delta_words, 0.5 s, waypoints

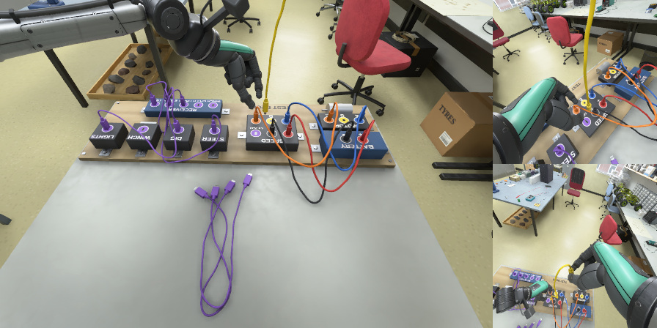R 86 -123 405, -37 92 9, 20 -1 98, 0, tips 14 36 125, 16 57 126, 7 45 64, -10 43 57, -22 42 51. L 17 270 406, 38 91 -17, -43 1 -90, 12, tips 15 -27 124, 15 -66 126, 7 -44 74, -10 -40 66, -21 -39 59. Base. Head 0 40. Camera 397, 0 77 64, 100 0 0

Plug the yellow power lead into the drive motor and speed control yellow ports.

R right 0 close 1t503510497i501490497m500499500r500500499l500500500 L right 24 down 3 near 11 tipleft 1 open 1t500500500i500500500m500500500r500500499l500500500 E501500
